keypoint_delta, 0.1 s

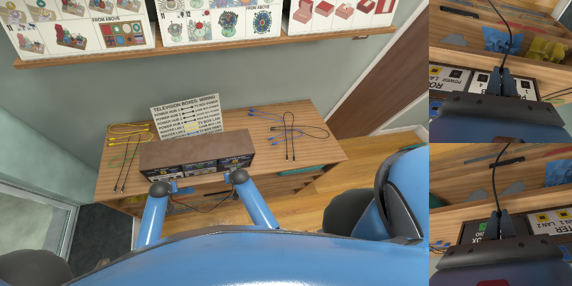R 87 872 332, -7 92 39, -99 0 -17, 10. L -224 870 277, -6 92 38, -99 1 -17, 9. Base. Camera 919, 0 85 53, 100 0 0

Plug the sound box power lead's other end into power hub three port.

R498505514491501498510501502 L497505514509500502491500499 B500500500
